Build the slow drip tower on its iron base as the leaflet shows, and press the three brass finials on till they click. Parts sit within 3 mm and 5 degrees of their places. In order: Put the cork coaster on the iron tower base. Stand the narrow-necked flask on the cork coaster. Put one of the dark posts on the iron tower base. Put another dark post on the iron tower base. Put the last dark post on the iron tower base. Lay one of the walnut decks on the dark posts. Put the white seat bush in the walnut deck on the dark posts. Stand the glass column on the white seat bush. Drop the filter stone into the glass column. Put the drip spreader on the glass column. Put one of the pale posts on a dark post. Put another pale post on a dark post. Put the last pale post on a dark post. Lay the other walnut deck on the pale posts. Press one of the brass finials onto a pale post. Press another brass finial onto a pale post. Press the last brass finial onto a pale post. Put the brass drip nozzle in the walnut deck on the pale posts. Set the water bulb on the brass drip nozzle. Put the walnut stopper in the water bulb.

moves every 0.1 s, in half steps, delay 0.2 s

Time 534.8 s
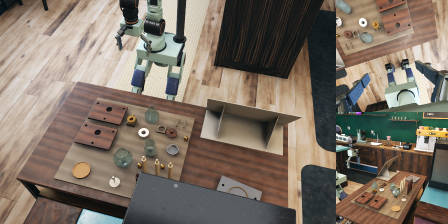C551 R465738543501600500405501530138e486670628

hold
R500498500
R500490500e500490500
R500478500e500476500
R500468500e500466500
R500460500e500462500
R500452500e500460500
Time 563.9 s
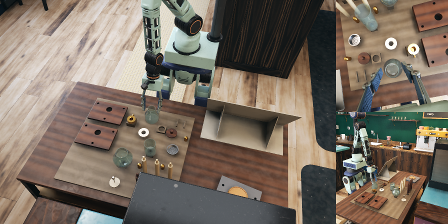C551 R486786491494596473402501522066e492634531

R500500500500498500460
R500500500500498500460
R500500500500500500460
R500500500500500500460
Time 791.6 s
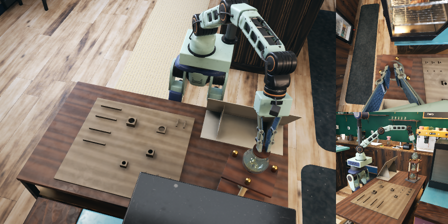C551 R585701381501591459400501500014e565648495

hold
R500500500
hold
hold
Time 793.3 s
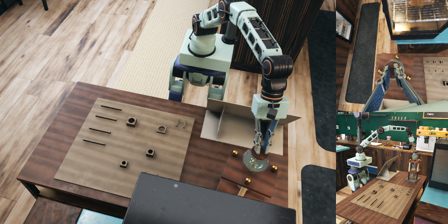C551 R584705382502591460400502499014e565646496

R500502500
hold
hold
R500502500500500500517
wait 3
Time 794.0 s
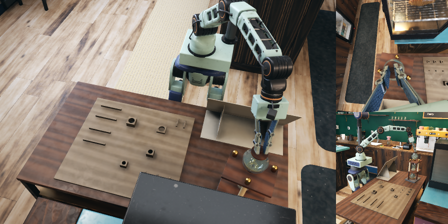C551 R584706382502592460400501499024e565646496

hold
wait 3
R500486500
R500470503
R499452512
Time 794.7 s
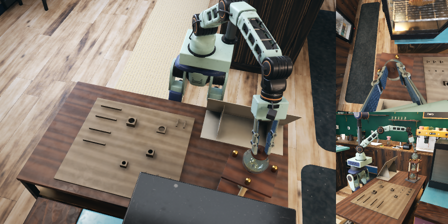C551 R584705382502591460400502499031e565646496

R496438524500500500540
R490452552500500500540
R484474582500500500540
R481488597502500501540
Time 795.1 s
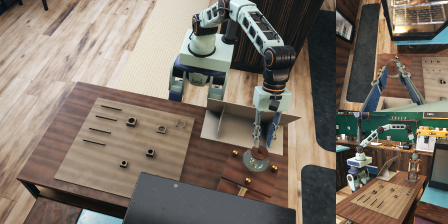C551 R584694386502591459400502499034e563641502

R482492592503500500540
R487498567503500500540
R492500539503502500540
R497502518503502500540
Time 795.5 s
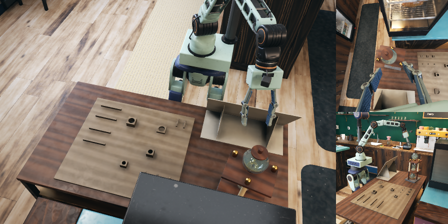C551 R580692406502591459400502499085e559627521

R499502504502500501532
hold
hold
hold
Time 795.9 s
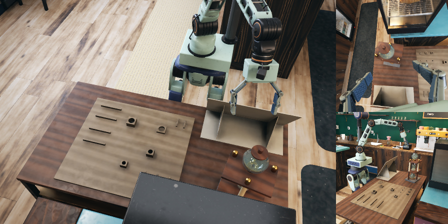C551 R579692409501592460400501499138e559627523

hold
hold
hold
hold
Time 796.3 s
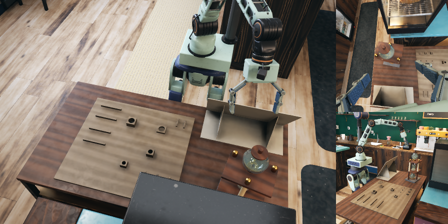C551 R579692409501592460400501499138e559627523

hold
hold
hold
hold
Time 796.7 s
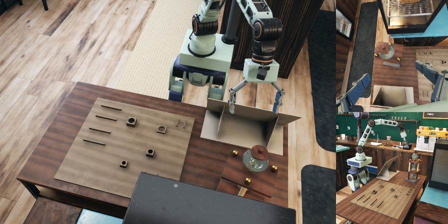C551 R579692409501592460400501499138e559627523

done
